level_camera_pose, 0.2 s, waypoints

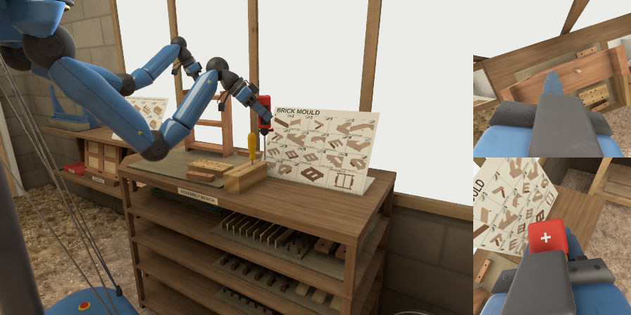R 97 175 1020, 72 70 -3, -4 0 -100, 46. L -176 114 1546, 40 90 20, 45 0 -89, 0. Base. Camera 455, -1 30 95, 100 3 0
R524544505572570497496500400046 L456529636540590520545500411000 B500500500

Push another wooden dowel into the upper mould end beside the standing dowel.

R525544506571570497496500400037 L456534637538591518545500410000
